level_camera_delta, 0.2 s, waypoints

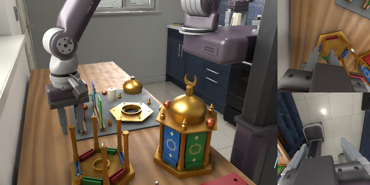R 506 135 1221, 0 100 0, 92 0 39, 94. L -179 319 520, 1 100 0, 89 -1 46, 30. Base. Camera 464, 0 39 92, 100 0 0

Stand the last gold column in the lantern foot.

R500500500 L497470509 B500500500
